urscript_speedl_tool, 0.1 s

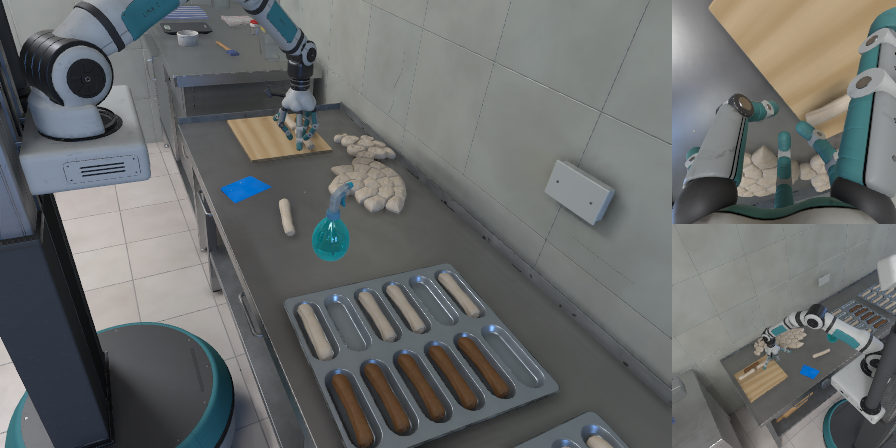R -67 631 1351, 0 100 -2, 92 1 40, 32, tips 0 -24 146, 111 -36 131, 14 19 146, -14 20 146, -113 -37 129. Base. Camera 1467, 5 58 81, 100 -8 0

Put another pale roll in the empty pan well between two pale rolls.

speedl(in_tool([0.180, 0.129, 0.009, 0.00, 0.00, 0.00]), a=5)
rq_move(203)
set_thumb([0.000, 0.000, 0.000])
set_index([0.000, 0.000, 0.000])
set_middle([0.000, 0.000, 0.000])
set_ring([0.000, 0.000, 0.000])
set_little([0.000, 0.000, 0.000])
set_base([0.000, 0.000, 0.00])
